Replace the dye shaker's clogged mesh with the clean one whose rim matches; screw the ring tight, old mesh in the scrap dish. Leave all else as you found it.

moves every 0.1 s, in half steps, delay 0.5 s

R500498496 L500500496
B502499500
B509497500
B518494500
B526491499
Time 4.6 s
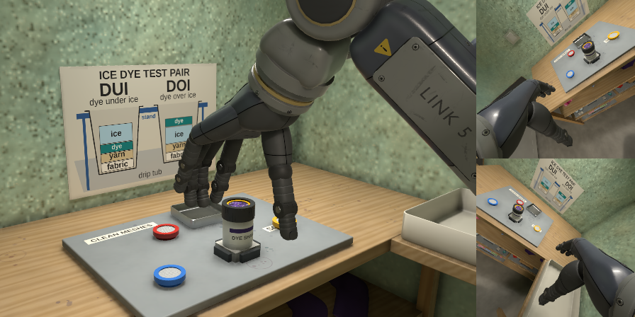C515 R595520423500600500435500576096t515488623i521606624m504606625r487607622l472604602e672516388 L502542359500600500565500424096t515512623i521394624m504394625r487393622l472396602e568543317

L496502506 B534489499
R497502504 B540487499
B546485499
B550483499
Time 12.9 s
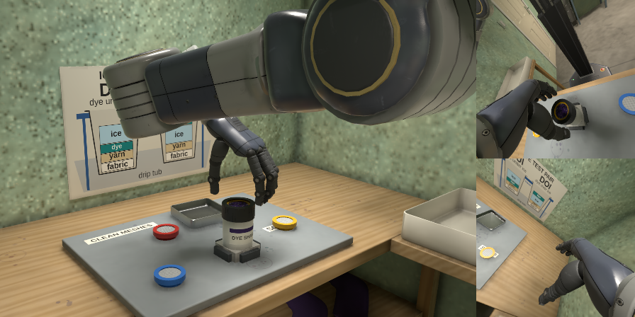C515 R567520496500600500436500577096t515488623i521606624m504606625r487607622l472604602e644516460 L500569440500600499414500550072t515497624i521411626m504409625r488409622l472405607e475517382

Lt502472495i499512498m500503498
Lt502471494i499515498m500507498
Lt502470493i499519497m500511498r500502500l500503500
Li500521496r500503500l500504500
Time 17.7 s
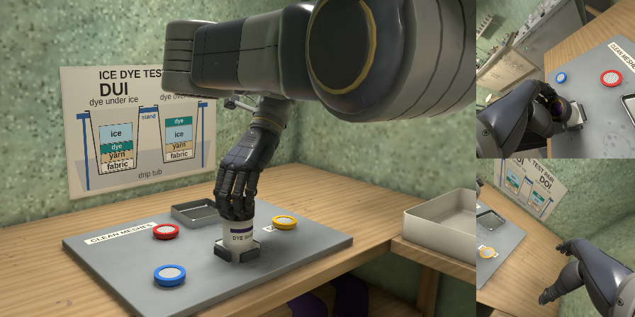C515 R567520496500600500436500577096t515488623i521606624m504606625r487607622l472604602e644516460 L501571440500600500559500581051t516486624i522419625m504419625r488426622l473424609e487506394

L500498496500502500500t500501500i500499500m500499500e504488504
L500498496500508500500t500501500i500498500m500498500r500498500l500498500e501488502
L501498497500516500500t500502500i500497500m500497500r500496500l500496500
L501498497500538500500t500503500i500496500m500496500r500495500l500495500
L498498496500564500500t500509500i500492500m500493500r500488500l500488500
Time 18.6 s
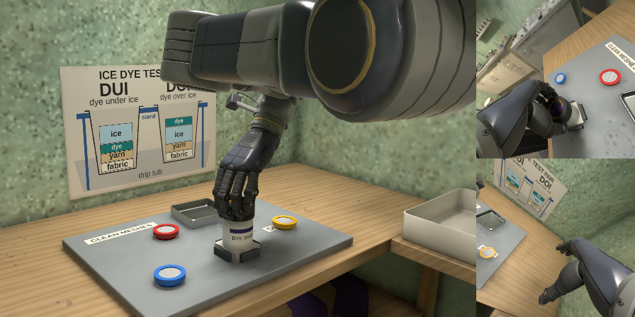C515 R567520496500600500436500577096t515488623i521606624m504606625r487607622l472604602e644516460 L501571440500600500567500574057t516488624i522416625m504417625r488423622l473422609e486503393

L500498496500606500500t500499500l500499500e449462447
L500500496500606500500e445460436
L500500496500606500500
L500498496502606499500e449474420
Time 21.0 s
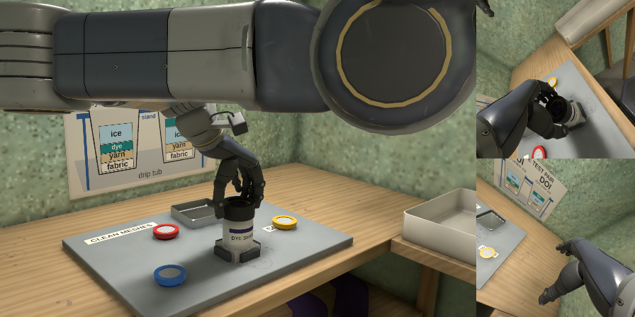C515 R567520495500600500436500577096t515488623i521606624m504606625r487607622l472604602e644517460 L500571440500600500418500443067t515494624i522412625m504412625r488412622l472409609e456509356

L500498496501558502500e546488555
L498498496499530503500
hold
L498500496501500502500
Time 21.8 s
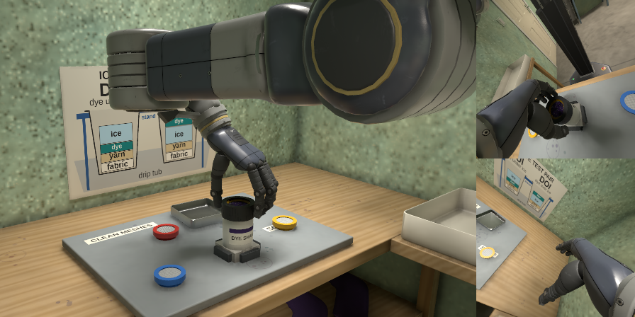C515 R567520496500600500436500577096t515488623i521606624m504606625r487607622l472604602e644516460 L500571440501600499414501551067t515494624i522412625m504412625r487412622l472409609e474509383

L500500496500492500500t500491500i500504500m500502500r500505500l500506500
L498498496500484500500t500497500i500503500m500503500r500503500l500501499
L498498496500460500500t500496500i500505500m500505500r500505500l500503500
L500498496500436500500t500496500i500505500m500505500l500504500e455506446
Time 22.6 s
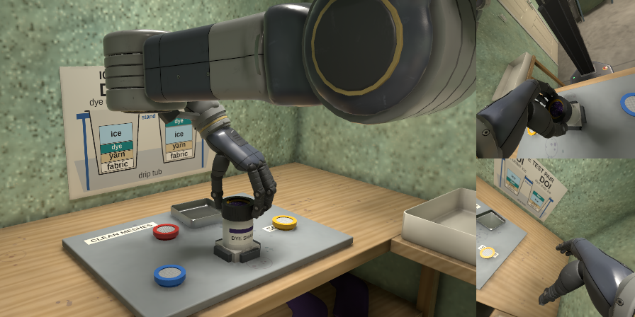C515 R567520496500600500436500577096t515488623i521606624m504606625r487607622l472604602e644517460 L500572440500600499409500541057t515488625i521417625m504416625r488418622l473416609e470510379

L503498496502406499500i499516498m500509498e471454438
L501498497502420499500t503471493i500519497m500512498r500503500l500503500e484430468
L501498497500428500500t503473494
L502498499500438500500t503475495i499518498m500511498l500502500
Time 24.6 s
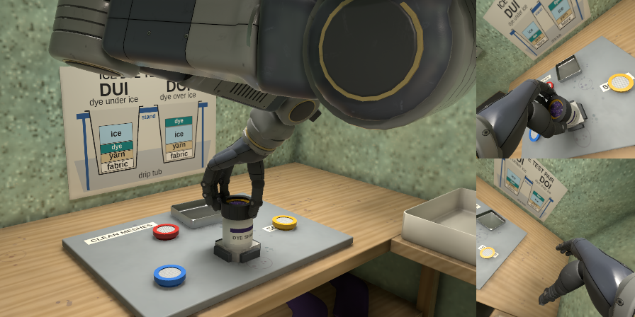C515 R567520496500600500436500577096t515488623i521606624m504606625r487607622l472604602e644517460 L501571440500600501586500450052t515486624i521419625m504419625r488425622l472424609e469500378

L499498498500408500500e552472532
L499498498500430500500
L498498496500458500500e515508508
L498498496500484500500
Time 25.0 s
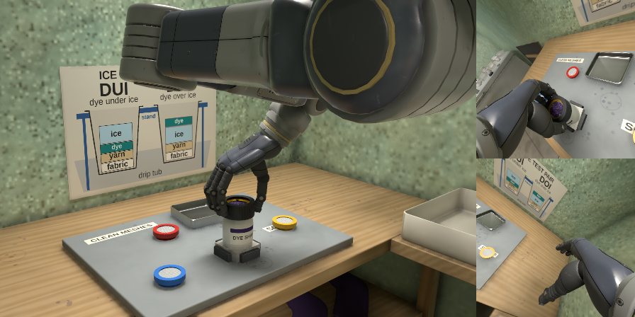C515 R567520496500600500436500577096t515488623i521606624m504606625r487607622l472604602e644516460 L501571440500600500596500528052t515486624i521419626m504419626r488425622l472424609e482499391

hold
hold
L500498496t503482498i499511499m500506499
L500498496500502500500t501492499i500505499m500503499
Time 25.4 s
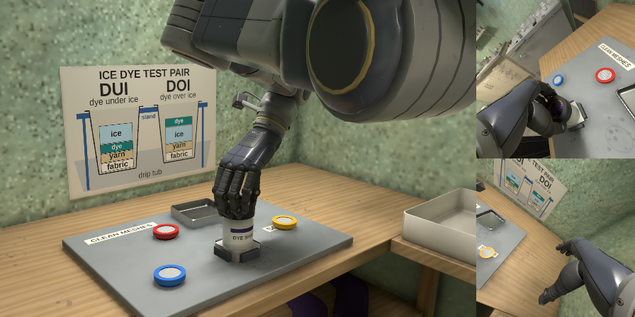C515 R567520496500600500436500577096t515488623i521606624m504606625r487607622l472604602e644516460 L501571440500600500562500579052t515486624i521419626m504419626r488425622l472424609e489497395

L500498496500506500500t500501500i500499500m500499500
L500498496500516500500t500502500i500498500m500498500r500498500l500498500
L500498496500540500500t500503500i500497500m500497500r500496500l500496500
L499498498500564500500t500503500i500496500m500496500r500495500l500495500e488472490
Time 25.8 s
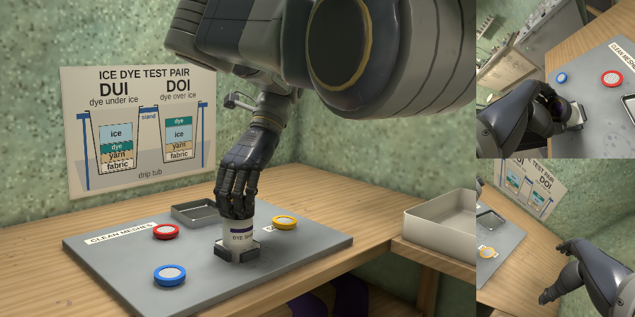C515 R567520496500600500436500577096t515488623i521606624m504606625r487607622l472604602e644516460 L501571440500600500559500581052t515486624i521419626m504419626r488425622l472424609e490497395

L499498498502584499500t500507500i500494500m500494500r500488500l501491500
L500498496500600500500t500506500i500497500m500496500e469458473
L500498496500606500500t500504500
L500498496500606500500t500501500e456458457
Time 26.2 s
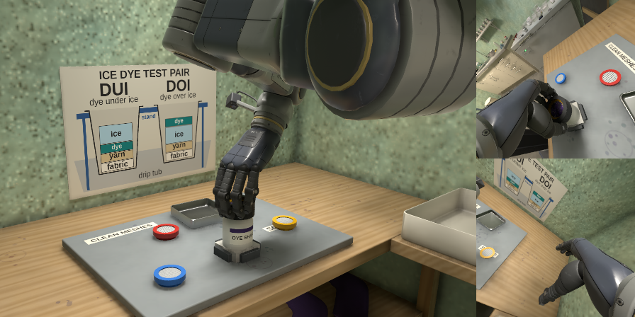C515 R567520496500600500436500577096t515488623i521606624m504606625r487607622l472604602e644516460 L501571440500600500567500574056t515488624i521417626m504418626r488425622l472423609e488495395

L500498496500606500500l500498500
L500500496500606500500e450464440
L500500496500606500500l499498499
L500498496501606497500e448472423
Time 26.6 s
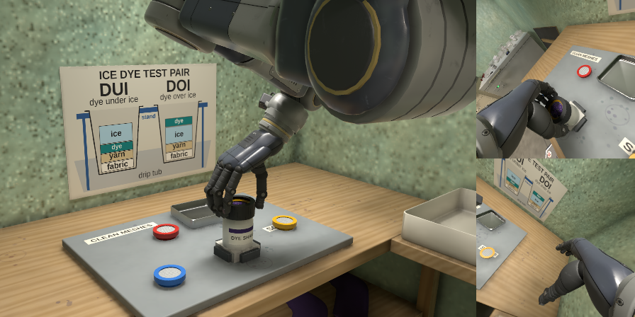C515 R567520496500600500436500577096t515488623i521606624m504606625r487607622l472604602e644516460 L501571440500600500599500516067t515494624i521412626m504412626r488413622l473413609e482486389

L500500496501604497500e446494420
L498498496502598499500l500500501
L497498499502574499500l501501501
L498498501502550499500
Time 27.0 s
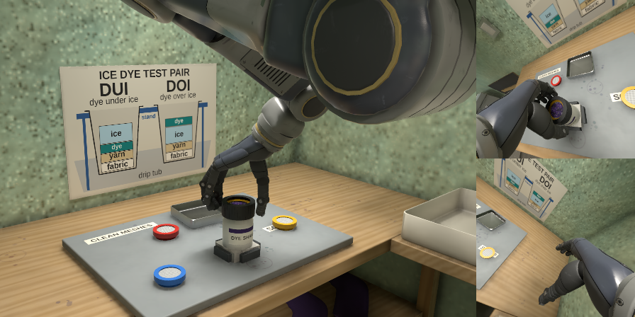C515 R567521495500600500436500577096t515488623i521606624m504606625r487607622l472604602e644517460 L501571440500600500579500439068t515495624i521412626m504412626r488412622l473411609e471479376

L500498500499538498500l500499500
L500498500499534498500
L499498498502532499500e507484501
L499498498503534501500e487514488
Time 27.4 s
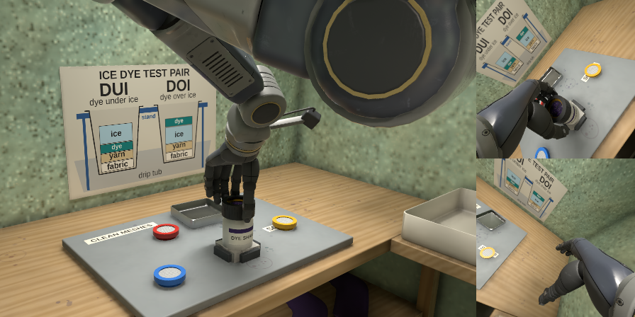C515 R567520495500600500436500577096t515488623i521606624m504606625r487607622l472604602e644517460 L500571439500600500516500401068t515495624i521412626m504412626r488412622l472410609e463476362

L497500499501538502500e462560470
L498502496500542500500
L500500496499544498500e458614461
L501498497500544500500e471612470
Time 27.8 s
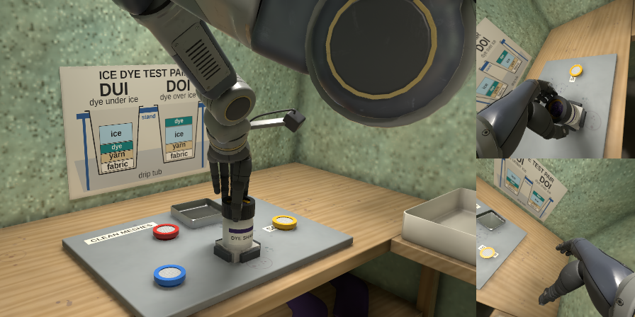C515 R567520496500600500436500577096t515488623i521606624m504606625r487607622l472604602e644517460 L501571440500600499487499401068t515495624i521412626m504412626r488412622l473410609e464471361

L501498497501544502500
L501498497500558500500
L501498497500576500500
L501500497500588500500e521554547
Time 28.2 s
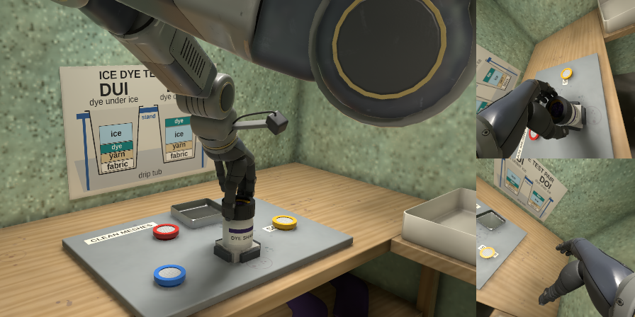C515 R567520495500600500436500577096t515488623i521606624m504606625r487607622l472604602e644517460 L500571440500600500459500409068t515495624i521412626m504412626r488412622l472410609e456488353

L499500498501598502500e534530572
L500500500500604500500e547512590
L502500499500608500500
L501498497500600500500e565490595
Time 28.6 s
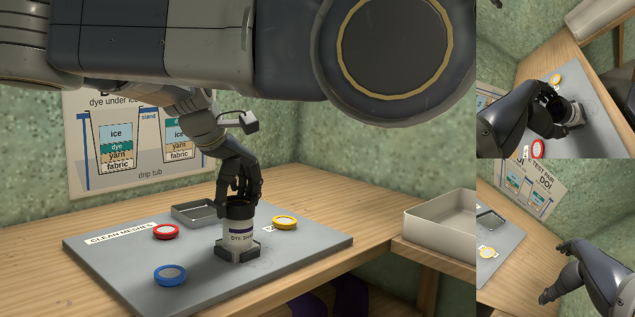C515 R567520495500600500436500577096t515488623i521606624m504606625r487607622l472604602e644517460 L500571440500600499427500432068t515495624i521412626m504412626r488412622l472410609e455506354

L501498497501580502500
L499498498501554502500
L500498496501526502500
L497498495
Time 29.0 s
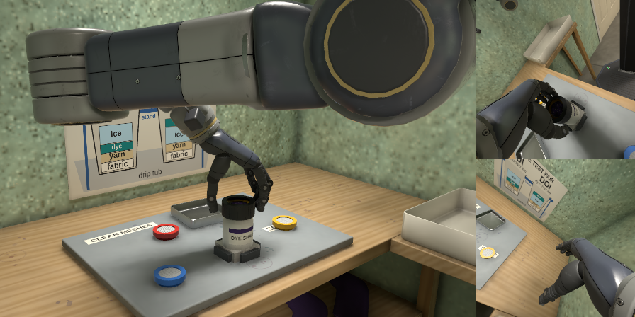C515 R567520496500600500436500577096t515488623i521606624m504606625r487607622l472604602e644517460 L500571440500600500400500499068t515495624i521412626m504412626r488412622l472410609e465510372

hold
L498500496500500500500
hold
hold
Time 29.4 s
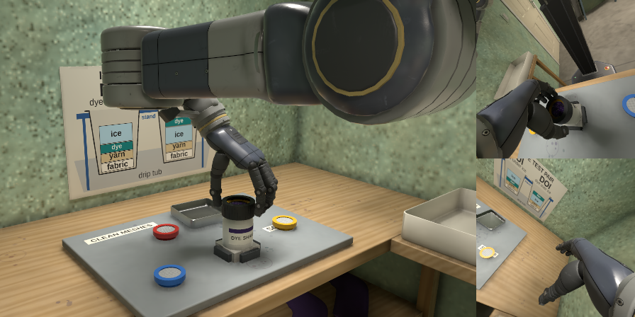C515 R568520496500600500436500577096t515488623i521606624m504606625r487607622l472604602e644517460 L501571440501600500413501549068t515495624i521412626m504412626r488412622l472410609e473508382

L501500497500498500500t500494500i500506500m500507500r500506500l500506500
Lt500499500i499500500m500501500r500505500
L500500496500496500500t501491500i499504500m500502500r500505500l500505500
L500500496500492500500t500498500i500503500m500503500r500503500
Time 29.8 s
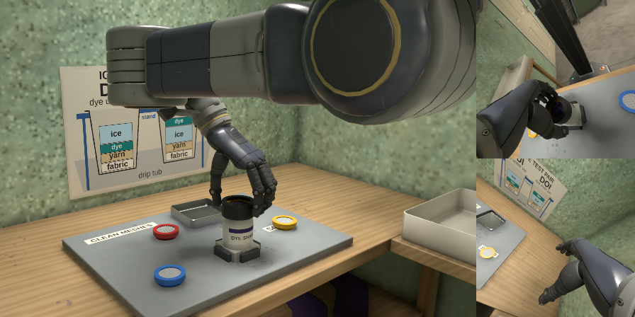C515 R567520495500600500436500577096t515488623i521606624m504606625r487607622l472604602e644517460 L500571440500600500414500551068t515495624i521412626m504412626r488412622l472410609e473508382

L501498497500484500500t500496500m500505500r500505500l500504500
L501498497500472500500t500496500i500504500m500505500
L498500496500448500500t500496500i500499500m500505500e463502454
L497500495500422500500t501490499i500505499m500502499r500502500l500502500
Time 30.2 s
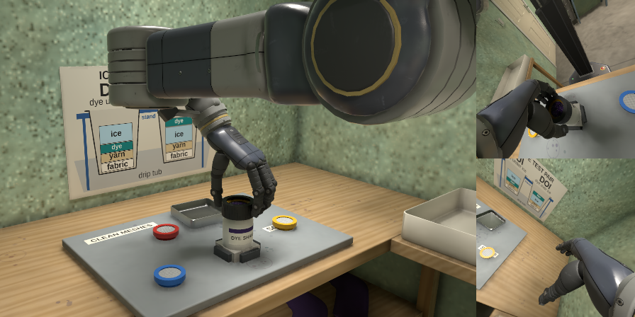C515 R567520496500600500436500577096t515488623i521606624m504606625r487607622l472604602e644517460 L500571440500600500413500550062t515492625i521415626m504415626r488417622l473416609e473508382

L497498495501402502500t502480497i500511499m500505499e441504409
L500498496501392502500t503471494i499517498m500508498e445494404
L500498496502392499500m500509498e455478411
L500498496502396499500t504472494i499519498m500512498r500503500l500503500e469454433
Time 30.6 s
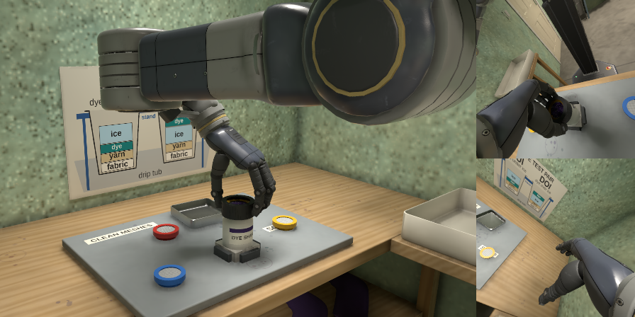C515 R567521496500600500436500577096t515488623i521606624m504606625r487607622l472604602e644517460 L501571440500600500406500534055t515488625i521418626m504419626r488421622l473420609e468509376

L501498497502414499500t503474495i499518498e482434460
L501498497502436499500t503476495i500517498m500511498r500503500
L501498497500446500500t503478496i500514498m500509498
L501498497500450500500t503480497i500513499e515418517
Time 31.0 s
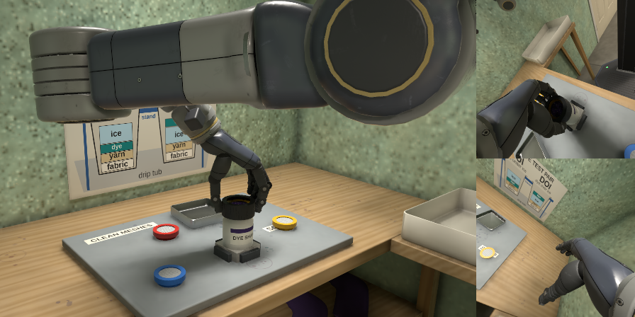C515 R567521495500600500436500577096t515488623i521606624m504606625r487607622l472604602e644517460 L500571440499600499408499461051t514485624i521418625m504419625r488423622l472421609e457507357

L501498497500452500500t503483498i499511499m501507499
L500498496500454500500t502484498e528430529
L502498495500454500500t502485498e513476516
L503500496500454500500e496520504
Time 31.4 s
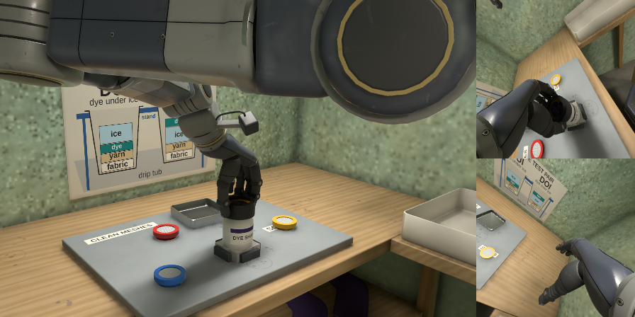C515 R567520495500600500436500577096t515488623i521606624m504606625r487607622l472604602e644516460 L500571440500600500445500417051t514485624i521418626m504420626r488426622l472424609e455493352

L501500497500456500500t502484498
L498500496500454500500
L501500497500438500500
L502498499500416500500e516534550
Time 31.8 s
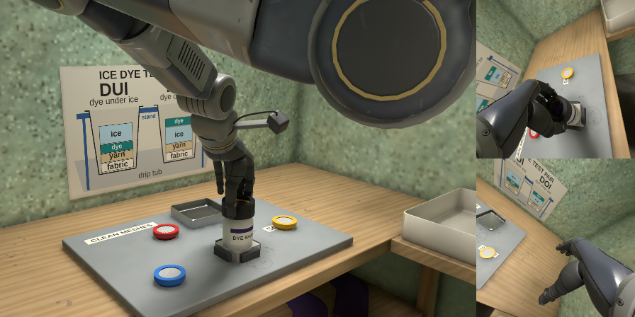C515 R567520496500600500436500577096t515488623i521606624m504606625r487607622l472604602e644517460 L500571440500600500477500403052t515486625i521418626m504420626r488426622l472424609e459479357

L502498499500400500500
L502498499500390500500e549532589
L500498500500384500500e559528591
L500498500500384500500
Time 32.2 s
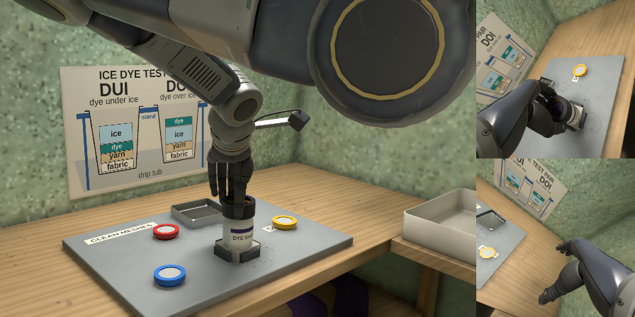C515 R567520495500600500436500577096t515488623i521606624m504606625r487607622l472604602e644517460 L500571440500600500512500401052t515486625i521418626m504420626r488426622l472424609e458486359

L501498497498384501500e563538572
L500500496498384501500e564532562
L500500496498384501500e564516555
Re496500502 L500500496498384501500e567486549
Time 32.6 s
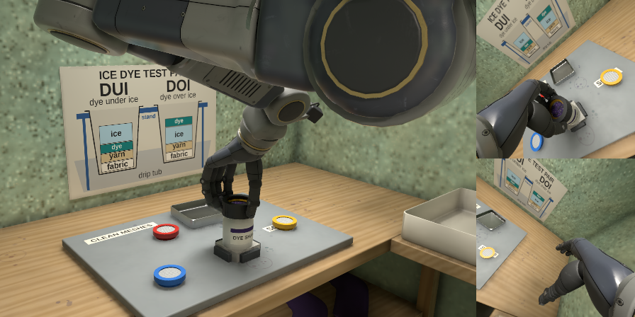C515 R567520495500600500436500577096t515488623i521606624m504606625r487607622l472604602e644517460 L501571440501600500577500437052t515486625i521419626m504420626r488426622l472424609e467493376

L499498498500396500500e561474541
L500498500500420500500e540486522
L499494498502448499500e526490516
L498488496502476499500
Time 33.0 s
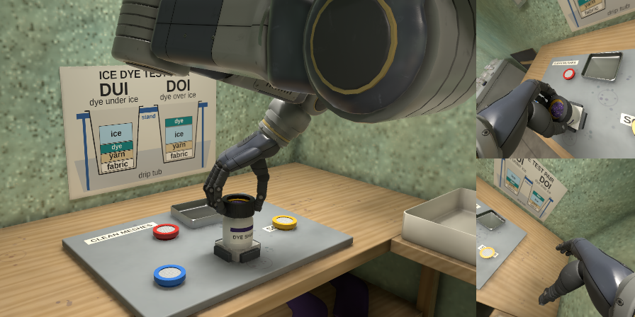C515 R567521496500600500436500577096t515488623i521606624m504606625r487607622l472604602e644516460 L501571440500600500598500518052t515486625i521419626m504420626r488426622l472424609e481499389

L500484496
L501488497
L501496497t500483498i500510499m500506499
hold
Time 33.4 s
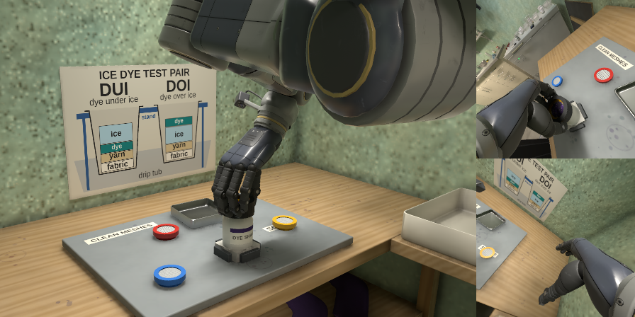C515 R567520496500600500436500577096t515488623i521606624m504606625r487607622l472604602e644517460 L501570440500600500564501577052t516486625i521419626m504420626r488426622l472424609e490495395

hold
hold
Rt500507501i500493501m500492500r500493500l500495503 L501484497e505486502
R496500493t500506501m500499500r500494500l500496502 L496470493e504466498
